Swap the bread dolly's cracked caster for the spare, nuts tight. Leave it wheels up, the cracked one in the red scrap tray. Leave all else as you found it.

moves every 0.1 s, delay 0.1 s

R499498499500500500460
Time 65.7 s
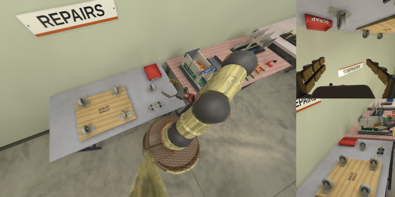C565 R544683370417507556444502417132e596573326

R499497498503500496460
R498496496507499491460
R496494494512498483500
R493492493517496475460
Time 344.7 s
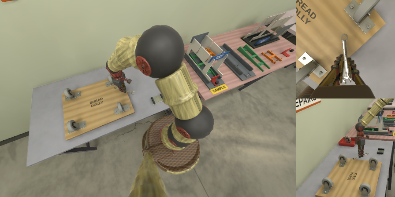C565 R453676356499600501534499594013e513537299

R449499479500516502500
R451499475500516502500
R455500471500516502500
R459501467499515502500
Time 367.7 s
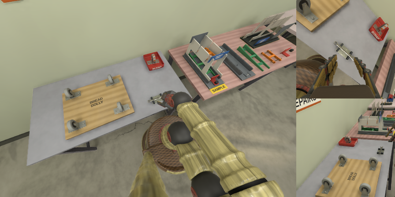C564 R531654326487588546543463583060e562553202

done
